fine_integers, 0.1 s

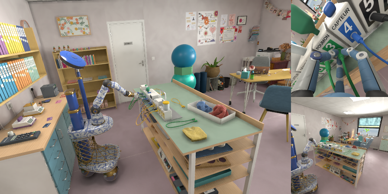R 682 154 907, 93 -1 -36, -35 -23 -91, 9, tips 0 -11 144, 12 6 145, -11 7 145. Base. Camera 298 -1755 1660, 19 91 -36, 97 -24 -8
68179,15366,90654,-16718,13334,-11636,906,0,-1076,14403,1181,631,14483,-1121,741,14507,0,0,0

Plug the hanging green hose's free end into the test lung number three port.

68845,15223,90623,-14482,14411,-8645,1943,0,1098,12993,-1868,-1045,12094,1832,-1028,12036,-7,3,2
